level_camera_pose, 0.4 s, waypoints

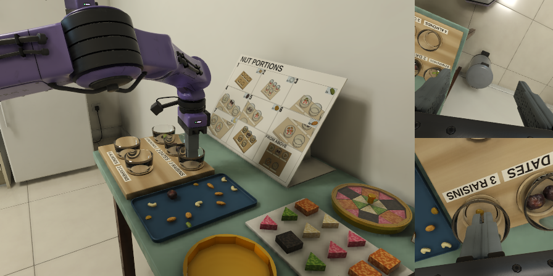R -33 361 710, 0 100 0, -37 0 93, 4. L -351 109 891, 0 100 0, -68 0 73, 94. Base. Camera 413, 1 41 91, 100 -3 0
R492590427500600500463500593004 L412527473500600500432500573094 B500500500

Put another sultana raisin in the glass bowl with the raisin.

R492593427501600500463500593005
